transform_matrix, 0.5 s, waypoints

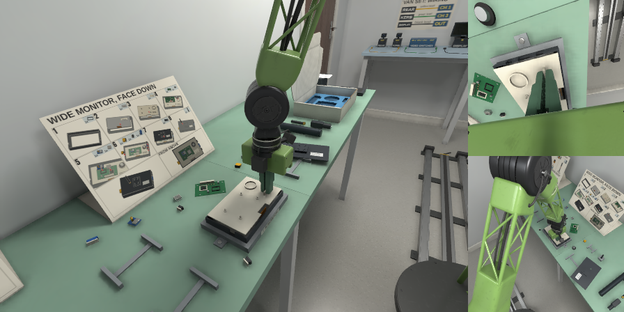R 726 -50 838, 0 0 -100, -84 55 0, 3. Base. Camera 762 425 1246, 7 -85 -52, -100 -4 -8
matrix: -0.549 -0.836 0.000 0.726 -0.836 0.549 -0.003 -0.050 0.002 -0.001 -1.000 0.838; gripper: 0.003
base: 0.000 0.000 0.000

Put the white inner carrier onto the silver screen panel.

matrix: -0.556 -0.831 0.019 0.727 -0.831 0.555 -0.044 -0.051 0.026 -0.040 -0.999 0.836; gripper: 0.000
